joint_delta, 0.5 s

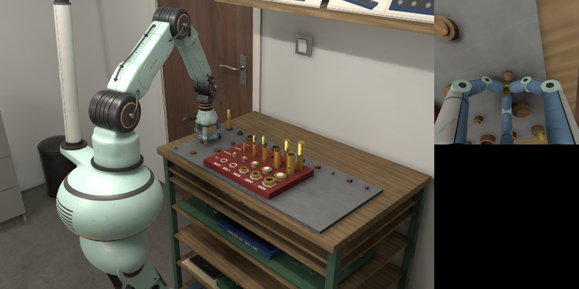R joints -18 45 101 -3 29 -20, 478 163 837, 1 1 -100, 76 66 1, 14, tips 0 -15 132, 13 7 132, -13 7 132. Torso joints 310. Base. Camera -628 -1214 1681, 58 69 -44, 76 -65 -3

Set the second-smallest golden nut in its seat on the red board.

R523450544505505483486t500503498i496498497m504498498 B500500500
